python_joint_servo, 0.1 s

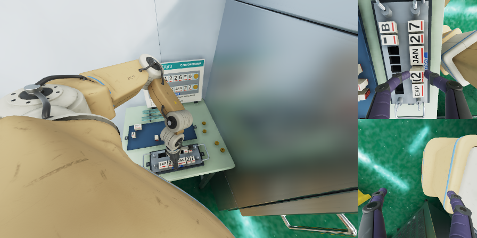R joints 8 20 -124 43 4 -22 30, -3 -304 596, 0 0 -100, 0 100 0, 126, tips 0 -74 146, 0 74 147. L joints 78 29 -123 124 -61 -30 -125, 220 226 910, 0 0 -100, -58 -81 0, 26, tips 0 21 146, 0 -22 146. Torso joints 659. Base. Head 43 50. Camera 69 52 1524, 46 44 -77, 68 -73 0
right.servo_j([0.146, 0.352, -2.161, 0.750, 0.075, -0.377, 0.523])
right.gripper.move(0.126)
right.move_thumb(0.000, -0.074, 0.146)
right.move_index(0.000, 0.074, 0.147)
left.servo_j([1.366, 0.509, -2.151, 2.172, -1.073, -0.526, -2.182])
left.gripper.move(0.026)
left.move_thumb(0.000, 0.021, 0.146)
left.move_index(0.000, -0.022, 0.146)
torso.move(0.659)
base.move(0.000, 0.000, 0.000)
head.move(0.754, 0.880)

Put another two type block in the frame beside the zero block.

left.servo_j([1.362, 0.510, -2.152, 2.169, -1.069, -0.530, -2.186])
left.gripper.move(0.012)
left.move_thumb(0.000, 0.009, 0.141)
left.move_index(0.000, -0.003, 0.139)
